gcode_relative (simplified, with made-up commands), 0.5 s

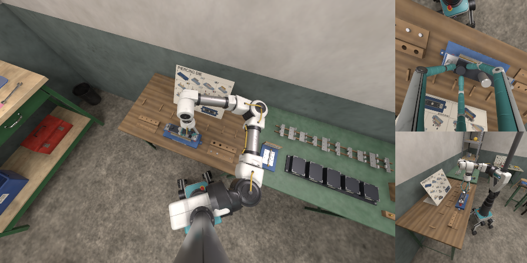R 455 -49 128, 0 0 -100, 71 70 0, 31, tips 0 -22 199, 19 11 199, -19 11 199. Base. Camera 135 -21 940, 36 -9 -93, -26 -97 0

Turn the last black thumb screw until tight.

G91 G1 X-0.6 Y0.0 Z-0.1 A0.1 B0.0 C1.8 S22.2
M100 (thumb) 0.0 4.5 -0.2
M100 (index) -3.4 -2.2 0.0
M100 (middle) 3.8 -3.3 0.1
